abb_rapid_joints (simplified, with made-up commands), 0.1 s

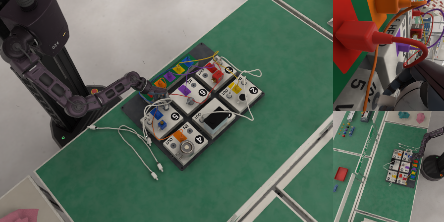R joints 50 12 -80 81 -2 -60 12, 582 33 56, 59 -44 -68, 57 82 -4, 3, tips 9 30 103, 14 52 105, 5 38 53, -8 36 47, -18 36 43. Torso joints 736. Base. Camera 990 -573 1486, -25 37 -90, 89 46 -5
MoveAbsJ [50.0,12.4,-79.7,80.9,-1.7,-60.1,12.2], v10, fine, tool0;
g_MoveTo 3.1;
Set_thumb [8.9,29.6,103.3];
Set_index [13.7,52.4,105.0];
Set_middle [5.4,38.2,53.1];
Set_ring [-8.2,35.9,46.8];
Set_little [-18.3,35.5,43.0];
Set_torso [736.3];
Set_base [0.0,0.0,0.0];

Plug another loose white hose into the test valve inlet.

MoveAbsJ [50.2,12.2,-79.7,81.2,-1.2,-60.8,11.8], v20, fine, tool0;
g_MoveTo 0.0;
Set_thumb [12.9,26.6,104.3];
Set_index [12.7,52.4,105.0];
Set_middle [5.4,37.1,60.0];
Set_ring [-8.2,33.9,51.8];
Set_little [-17.2,33.5,48.0];
